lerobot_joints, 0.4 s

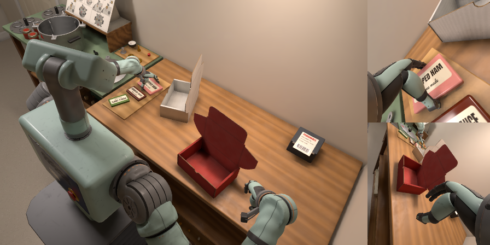R joints -17 55 39 122 125 -103 -2, 297 -418 192, 6 6 -100, 72 69 9, 43, tips 12 11 104, 18 67 106, 3 67 105. L joints 45 51 -42 63 73 -56 29, 599 374 20, -6 0 -100, -100 6 6, 81, tips 3 4 102, 20 -102 98, 4 -107 102. Torso joints 324. Base. Camera -163 -492 1005, 52 42 -75, 65 -76 4
{"right_j1.pos": -16.6, "right_j2.pos": 54.6, "right_j3.pos": 39.0, "right_j4.pos": 122.4, "right_j5.pos": 125.4, "right_j6.pos": -102.7, "right_j7.pos": -1.8, "right_grip.pos": 54, "right_thumb_x.pos": 12.3, "right_thumb_y.pos": 11.1, "right_thumb_z.pos": 104.0, "right_index_x.pos": 17.6, "right_index_y.pos": 67.2, "right_index_z.pos": 105.5, "right_middle_x.pos": 3.3, "right_middle_y.pos": 67.1, "right_middle_z.pos": 105.1, "left_j1.pos": 45.0, "left_j2.pos": 50.6, "left_j3.pos": -42.4, "left_j4.pos": 63.2, "left_j5.pos": 73.1, "left_j6.pos": -55.8, "left_j7.pos": 28.7, "left_grip.pos": 100, "left_thumb_x.pos": 3.4, "left_thumb_y.pos": 3.6, "left_thumb_z.pos": 102.0, "left_index_x.pos": 19.6, "left_index_y.pos": -101.7, "left_index_z.pos": 98.2, "left_middle_x.pos": 3.5, "left_middle_y.pos": -107.0, "left_middle_z.pos": 101.7, "t1.pos": 323.7, "forward.pos": 0.0, "left.pos": 0.0, "turn_left.pos": 0.0}

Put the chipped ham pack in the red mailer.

{"right_j1.pos": -16.7, "right_j2.pos": 54.6, "right_j3.pos": 39.1, "right_j4.pos": 122.4, "right_j5.pos": 125.4, "right_j6.pos": -102.7, "right_j7.pos": -1.8, "right_grip.pos": 54, "right_thumb_x.pos": 12.4, "right_thumb_y.pos": 10.9, "right_thumb_z.pos": 104.0, "right_index_x.pos": 17.5, "right_index_y.pos": 67.2, "right_index_z.pos": 105.5, "right_middle_x.pos": 3.4, "right_middle_y.pos": 67.3, "right_middle_z.pos": 105.1, "left_j1.pos": 43.9, "left_j2.pos": 51.0, "left_j3.pos": -42.4, "left_j4.pos": 66.2, "left_j5.pos": 71.2, "left_j6.pos": -55.0, "left_j7.pos": 30.4, "left_grip.pos": 100, "left_thumb_x.pos": 4.5, "left_thumb_y.pos": 3.6, "left_thumb_z.pos": 102.2, "left_index_x.pos": 19.2, "left_index_y.pos": -102.4, "left_index_z.pos": 97.9, "left_middle_x.pos": 3.3, "left_middle_y.pos": -110.0, "left_middle_z.pos": 98.5, "t1.pos": 323.6, "forward.pos": 0.0, "left.pos": -0.1, "turn_left.pos": 0.0}
